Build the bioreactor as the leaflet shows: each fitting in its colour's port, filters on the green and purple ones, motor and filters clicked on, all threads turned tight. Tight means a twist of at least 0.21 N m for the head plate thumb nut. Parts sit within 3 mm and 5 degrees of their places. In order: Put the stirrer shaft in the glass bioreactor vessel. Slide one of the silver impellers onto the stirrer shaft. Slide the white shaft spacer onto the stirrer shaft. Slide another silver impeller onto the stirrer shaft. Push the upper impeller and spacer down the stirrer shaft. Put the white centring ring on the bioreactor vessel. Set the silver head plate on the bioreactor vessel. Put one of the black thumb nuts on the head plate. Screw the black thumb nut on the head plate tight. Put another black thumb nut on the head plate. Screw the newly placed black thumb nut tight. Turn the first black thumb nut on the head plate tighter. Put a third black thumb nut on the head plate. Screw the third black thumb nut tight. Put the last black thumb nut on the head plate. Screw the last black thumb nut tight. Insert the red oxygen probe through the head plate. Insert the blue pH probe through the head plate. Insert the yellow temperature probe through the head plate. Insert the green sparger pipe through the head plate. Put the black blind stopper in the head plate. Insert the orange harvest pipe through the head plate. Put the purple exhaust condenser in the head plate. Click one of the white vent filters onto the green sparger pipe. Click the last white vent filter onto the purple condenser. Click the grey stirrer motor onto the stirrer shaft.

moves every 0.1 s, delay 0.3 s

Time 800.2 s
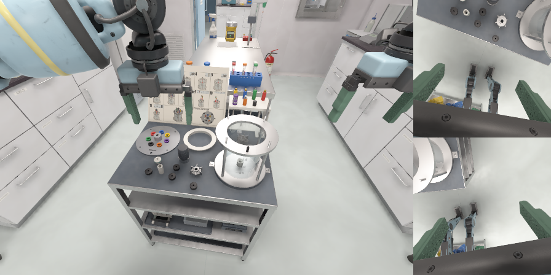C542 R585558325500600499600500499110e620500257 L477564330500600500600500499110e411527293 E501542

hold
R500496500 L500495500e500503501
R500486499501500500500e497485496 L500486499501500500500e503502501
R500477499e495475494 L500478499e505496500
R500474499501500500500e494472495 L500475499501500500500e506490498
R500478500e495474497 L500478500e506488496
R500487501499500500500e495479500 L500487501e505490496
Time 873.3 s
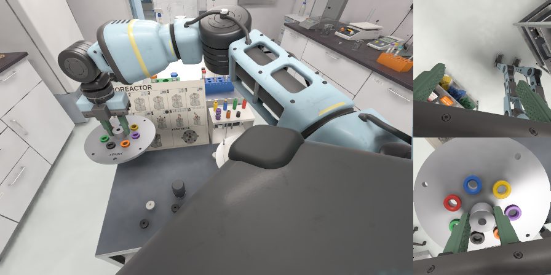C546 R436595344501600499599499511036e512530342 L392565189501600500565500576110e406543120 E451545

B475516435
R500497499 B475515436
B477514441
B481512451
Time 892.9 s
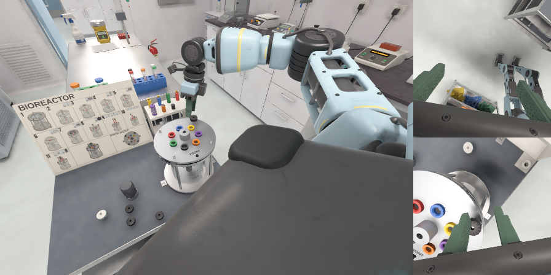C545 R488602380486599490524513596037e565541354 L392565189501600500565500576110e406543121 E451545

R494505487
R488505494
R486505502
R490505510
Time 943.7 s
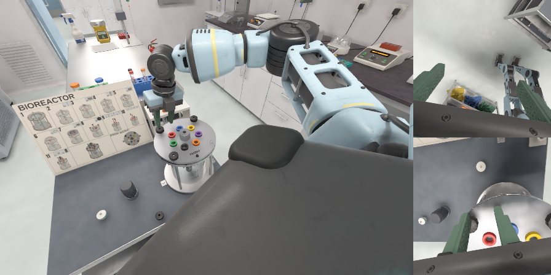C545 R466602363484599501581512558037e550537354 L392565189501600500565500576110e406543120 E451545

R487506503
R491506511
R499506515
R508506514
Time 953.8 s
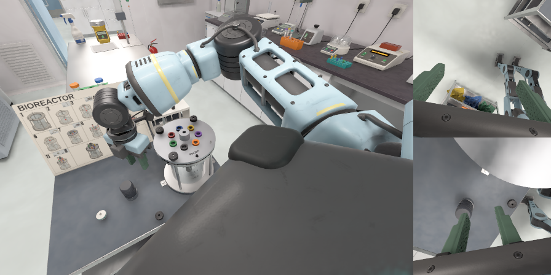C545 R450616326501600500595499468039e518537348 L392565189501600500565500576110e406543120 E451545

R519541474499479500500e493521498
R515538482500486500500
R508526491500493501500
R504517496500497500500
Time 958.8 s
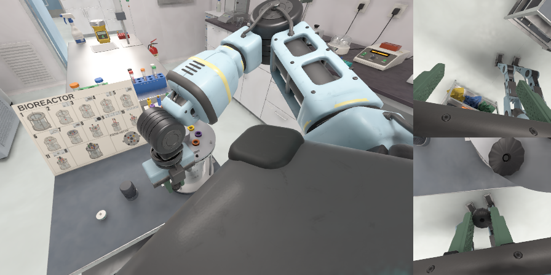C545 R485609312500600500575500566026e544526352 L392565189501600500565500576110e406543120 E451545

R526481544499469499500e552519495
R520486548500470499500e540523495
R513494547501474499500
R508504540501479499500
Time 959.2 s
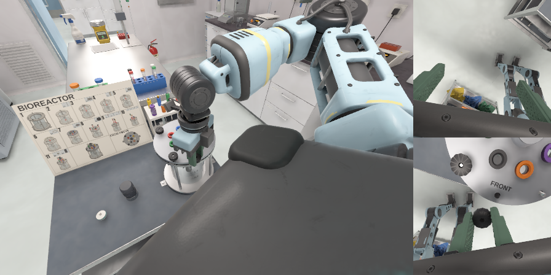C545 R498597327500600498538501592026e570530350 L392565189501600500565500576110e406543120 E451545

R502508527501487500500
R500511514500494500500
R500508506
hold
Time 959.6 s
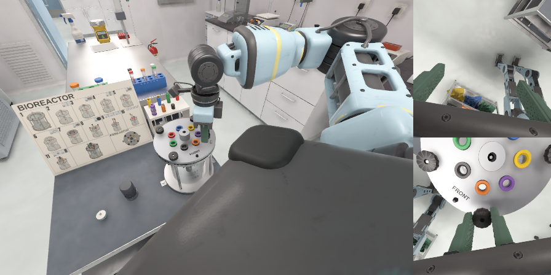C545 R502597342500600499509501600026e578535349 L392565189501600500565500576110e406543120 E451545

R500500500
hold
hold
R503501500
R506503499
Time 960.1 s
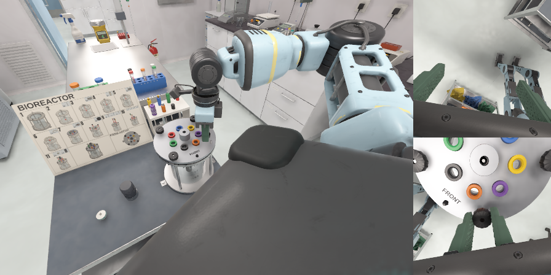C545 R502599345501600498506502600026e578536349 L392565189501600500565500576110e406543120 E451545

R509504498501500500500
R510505498
R507507499
R503508500
R500508500
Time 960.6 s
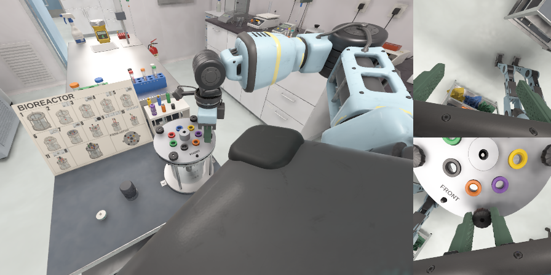C545 R504600344500600499506501600026e580537349 L392565189501600500565500576110e406543120 E451545

R500506500
R500504500
R499502500500501500500
R499501500500508500500
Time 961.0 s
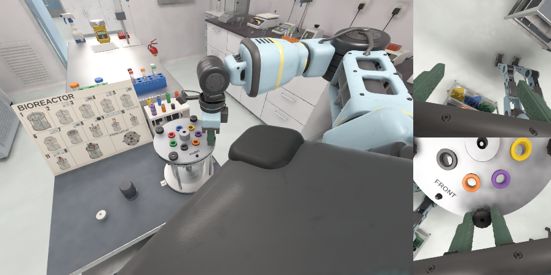C545 R506603344501600499506501600026e582539348 L392565189501600500565500576110e406543120 E451545

R500501500500518500500
R500501500500534500500e500498500
R500501500500546500500
R499501499500539500500
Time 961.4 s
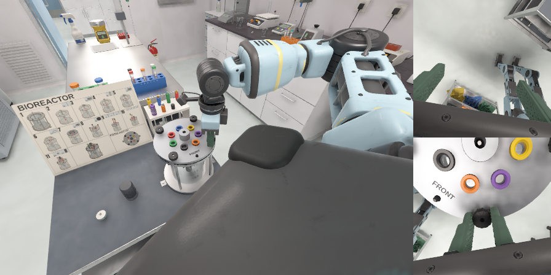C545 R506604344501600499511501599026e581539348 L392565189501600500565500576110e406543120 E451545

R499501499500526500500
R499501499500513500500
hold
hold
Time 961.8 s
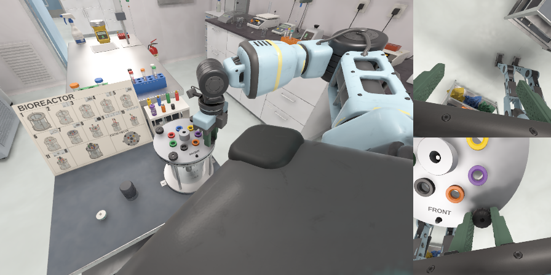C545 R506605344501600499561500579026e581539348 L392566189501600500565500576110e406543120 E451545

R499501499500500500510
hold
hold
hold
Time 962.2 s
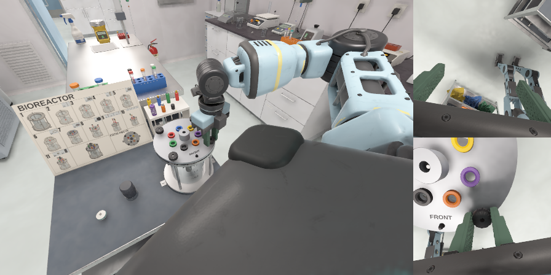C545 R506605344501600499570500571026e581540348 L392565189501600500565500576110e406543120 E451545

R501498500
R501492500
R500486501500500502500
R501489505500500509500
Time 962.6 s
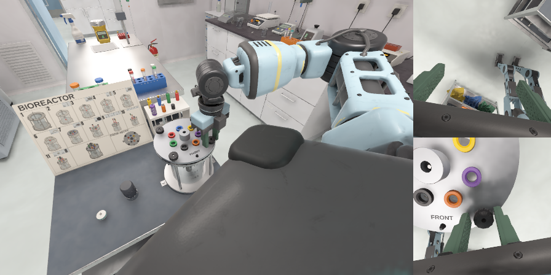C545 R506605344501600499570500571036e581540349 L392565189501600500565500576110e406543120 E451545

R503497508500500515500
R503504507500500511500
R501507503500500504500
R495505505
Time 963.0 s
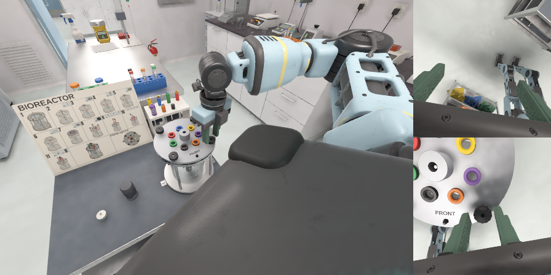C545 R506601345492600499570506571036e590543345 L392566189501600500565500576110e406543120 E451545

R492504510500500500500
R498505514
R506505515
R513505508
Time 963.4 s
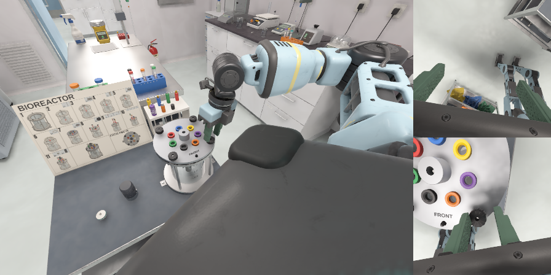C545 R506602347485599499569512571036e591544345 L392566189501600500565500576110e406543121 E451545

R516505500
R512505491
R505505486
R496505486
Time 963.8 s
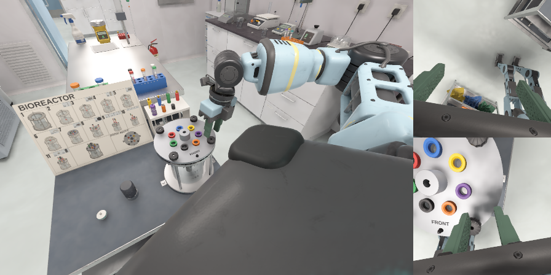C545 R507602352484599498569513571037e593545344 L392566189501600500565500576110e406543121 E451545

R488505491
R486505501
R489505510
R498505514
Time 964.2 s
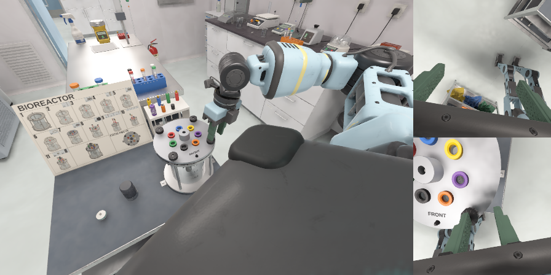C545 R508602347484599499569512571036e592545343 L392565189501600500565500576110e406543120 E451545

R506505514
R513504508
R516505500
R512505491
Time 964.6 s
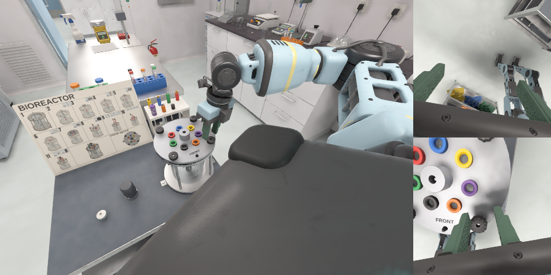C545 R505602350484599498569512572037e590544345 L392566189501600500565500576110e406543121 E451545

R505505485
R495505486
R488505492
R487505501e485490509
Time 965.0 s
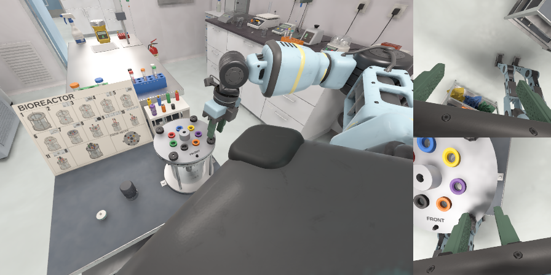C545 R510602350483599499569513571036e595547342 L392566189501600500565500576110e406543120 E451545

R490505509e488491507
R497505514
R506505515
R513504509
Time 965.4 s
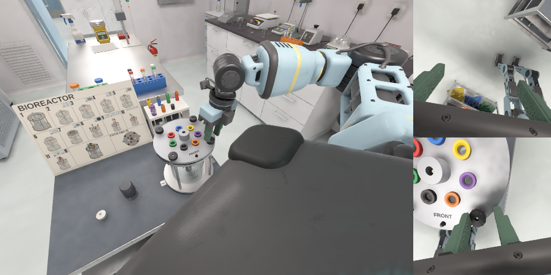C545 R506602347484599499569512571036e591545344 L392566189501600500565500576110e406543121 E451545

R516505500
R512505490
R505505485
R495505487
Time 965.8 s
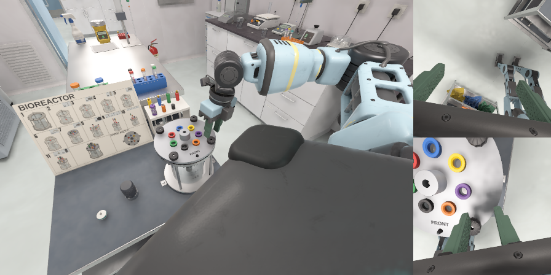C545 R507602352484599498569513571037e592545344 L392566189501600500565500576110e406543120 E451545

R488505492
R487505501
R489505509
R497504514
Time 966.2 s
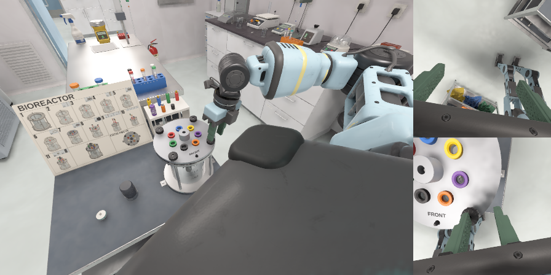C545 R509602348484599499569512571036e594546343 L392565189501600500565500576110e406543120 E451545

R506505514
R513505508
R516504499
R512505491
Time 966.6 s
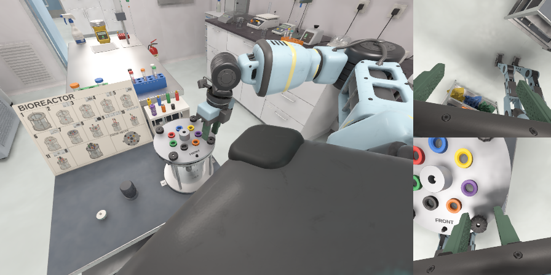C545 R505602350484599498569512572037e590544345 L392566189501600500565500576110e406543121 E451545

R504505486
R495505486
R488505491
R487505501
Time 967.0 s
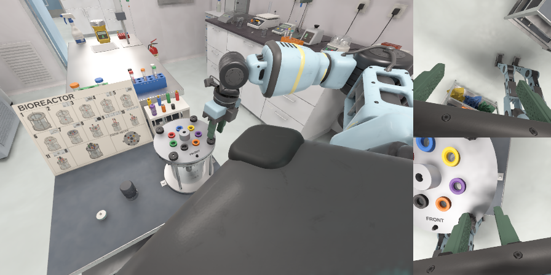C545 R509602350483599499569512571036e595546342 L392565189501600500565500576110e406543120 E451545

R490505509
R497505514
R506505514
R513504508
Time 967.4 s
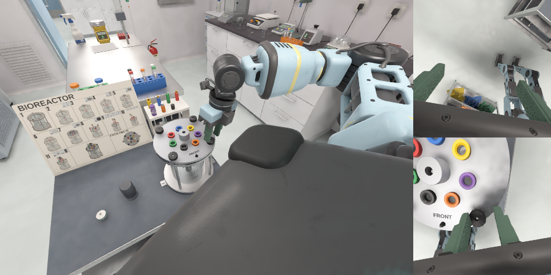C545 R506602347484599499569512571036e591544344 L392566189501600500565500576110e406543121 E451545

R516504500
R511505491
R504505485
R495505486
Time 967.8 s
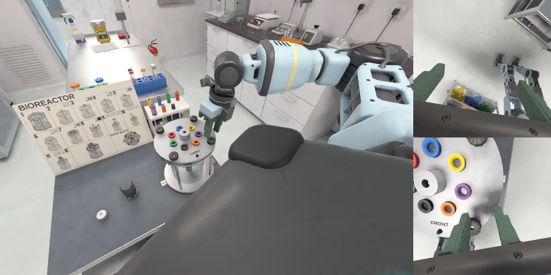C545 R508602351484599499569512571037e594546343 L392566189501600500565500576110e406543120 E451545

R489505492
R487505501e485491509
R489505508e487490508
R493504508
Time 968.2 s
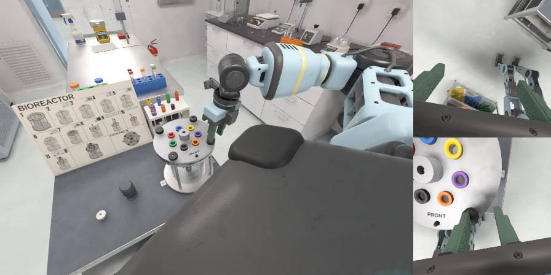C545 R509603348484599499569512571036e594546343 L392565189500600500565500576110e406543120 E451545

hold
R498504502
hold
hold
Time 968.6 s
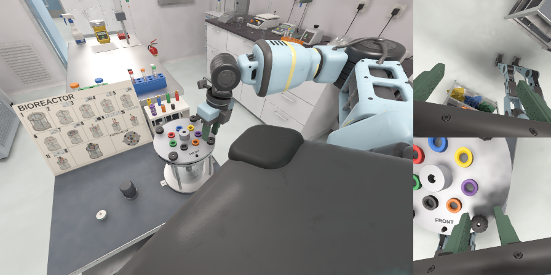C545 R505603349485599498569512572036e589543345 L392566189501600500565500576110e406543121 E451545

R504504507
R508504511
R514504507
R516503500
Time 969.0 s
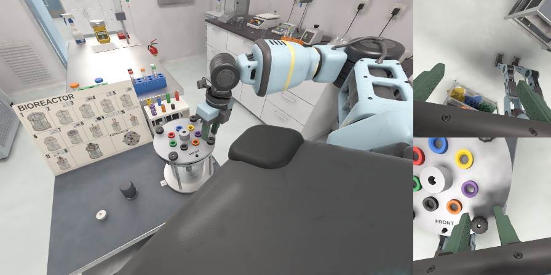C545 R505603349484599498569512572037e590543345 L392565189501600500565500576110e406543121 E451545

R512500498
R505496497500500497500
R493494487501500490500
R485496477501500484500
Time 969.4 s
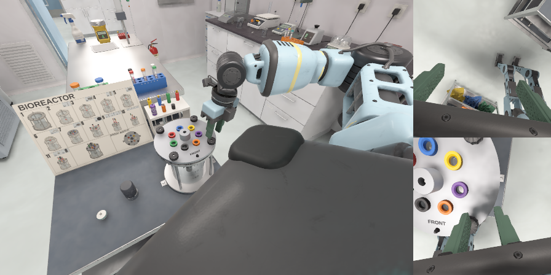C545 R509602351484599499569512571037e594545343 L392565189501600500565500576110e406543120 E451545

R488503482500500488500
R496508494
R502511500
R502510500500500501477
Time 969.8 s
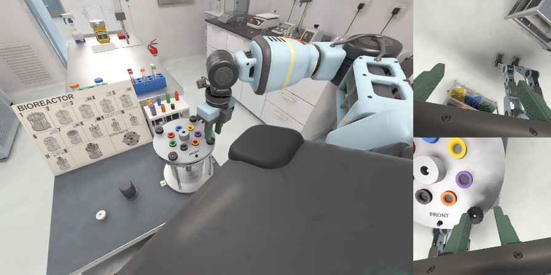C545 R507601346497600500570502571036e585540347 L392565189500600500565500576110e406543120 E451545

R500506500
R499502500
hold
R499501500500501500500
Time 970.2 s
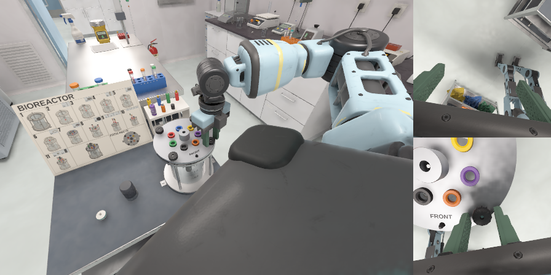C545 R506605344500600499570500571034e581539348 L392565189500600500565500576110e406543120 E451545

R499501500500508500500
R499501500500518500500
R499501500500533500500e498496501
R499501500500546500500
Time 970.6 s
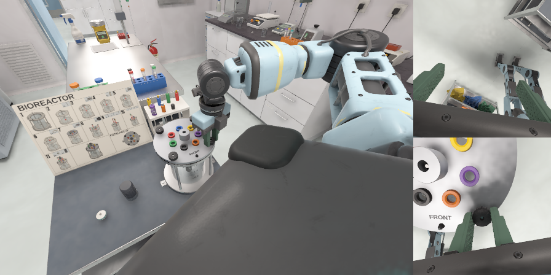C545 R506605344500600499572500570026e582540348 L392565189501600500565500576110e406543120 E451545

R499501500500552500500
R499501500500554500500
R499501500500555501500e499499500
R499501500500553501500
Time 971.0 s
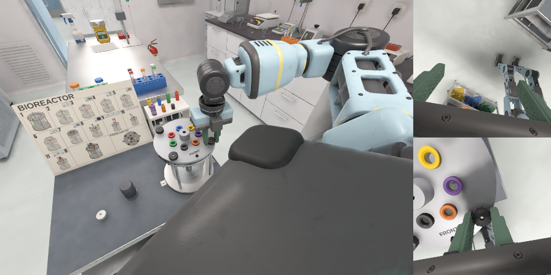C545 R506605344501600500597499525026e582539348 L392565189501600500565500576110e406543120 E451545

R499501500500541500500
R499501501500527500500
R500500501500515500500
hold
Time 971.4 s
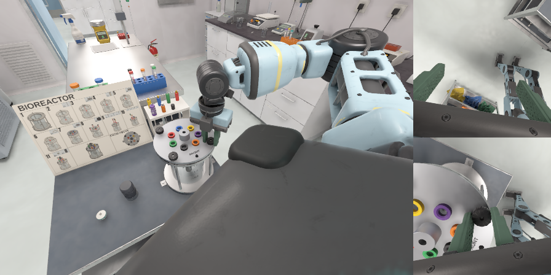C545 R506605344501600499585499447027e581539349 L392566189501600500565500576110e406543120 E451545

hold
R499500500500509501500
R499500500500517501500
R500500501500515500500
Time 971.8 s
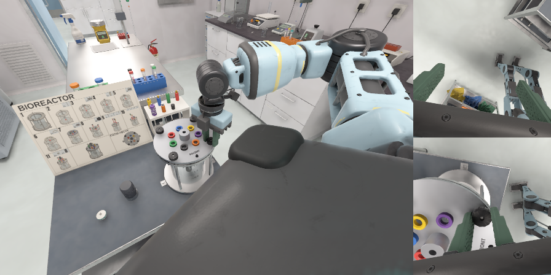C545 R506605344501600499578499437027e581539348 L392566189501600500565500576110e406543120 E451545

R500500501500511500500e499495501
R500500500500513500500
R499500500500517500500
R500500500500513500500
